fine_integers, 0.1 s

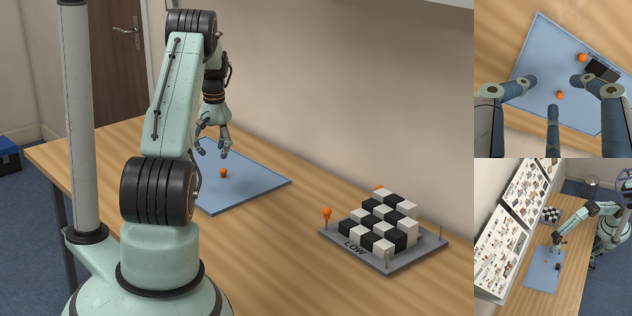R 425 452 148, -1 1 -100, -2 100 1, 54, tips 0 -35 146, 30 18 146, -30 17 146. Base. Camera -469 -856 897, 53 72 -44, 80 -60 -3
42466,45210,14762,330,-31352,-187,5377,0,-3458,14632,3049,1807,14648,-2995,1738,14624,0,0,0

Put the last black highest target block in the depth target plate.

40044,49982,14169,451,-31389,-69,5363,0,-3480,14627,3047,1817,14667,-2958,1707,14616,-2,23,1
